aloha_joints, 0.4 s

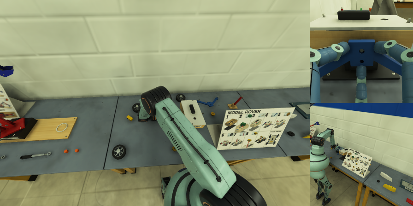R joints -29 71 87 -61 101 -75, 436 10 118, -2 -100 -1, -87 2 -50, 43, tips 0 -29 146, 26 15 146, -25 14 146. Torso joints 322. Base. Camera 43 205 767, 62 -4 -78, -7 -100 0
[-0.513, 1.235, 1.522, -1.065, 1.754, -1.315, 0.30, 0.000, -0.029, 0.146, 0.026, 0.015, 0.146, -0.025, 0.014, 0.146, 0.322, 0.000, 0.000, 0.000]

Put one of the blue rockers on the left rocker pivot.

[-0.506, 1.233, 1.528, -1.070, 1.750, -1.313, 0.20, 0.000, -0.021, 0.144, 0.016, 0.010, 0.143, -0.017, 0.010, 0.143, 0.322, 0.000, 0.000, 0.000]
